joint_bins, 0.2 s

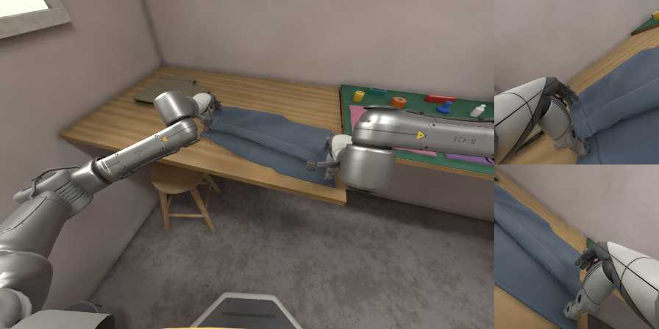R joints 65 67 -58 140 -145 99 -87, 528 -218 818, 30 -7 -95, 92 -22 31, 85, tips 10 1 134, 25 102 135, 7 101 135, -11 101 131. L joints 45 45 -44 112 20 -64 54, 733 161 819, 38 -9 -92, -90 22 -39, 85, tips 10 0 133, 25 -101 135, 7 -101 136, -11 -101 131. Torso joints 531. Base. Head 3 48. Camera 134 4 1228, 67 3 -74, 5 -100 0

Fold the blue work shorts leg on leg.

129 129 129 126 135 126 126 209 128 128 128 128 128 128 128 128 128 128 128 128 132 129 127 128 137 122 126 214 128 128 128 128 128 128 128 128 128 128 128 128 128 128 128 128 128 128
